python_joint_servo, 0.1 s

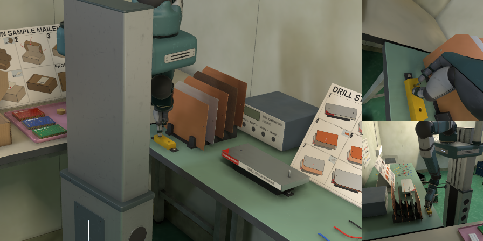R joints -36 84 129 -73 0, 296 193 42, 4 3 -100, 80 60 5, 8, tips 15 30 124, 16 63 125, 6 44 74. Torso joints 930. Base. Camera -1028 -1142 849, 67 63 -38, 70 -72 5
arm.servo_j([-0.636, 1.469, 2.249, -1.277, -0.003])
arm.gripper.move(0.008)
arm.move_thumb(0.015, 0.030, 0.124)
arm.move_index(0.016, 0.063, 0.125)
arm.move_middle(0.006, 0.044, 0.074)
torso.move(0.930)
base.move(0.000, 0.000, 0.000)

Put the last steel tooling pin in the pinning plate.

arm.servo_j([-0.638, 1.480, 2.237, -1.276, -0.001])
arm.gripper.move(0.009)
arm.move_index(0.015, 0.063, 0.125)
base.move(0.000, 0.000, -0.001)
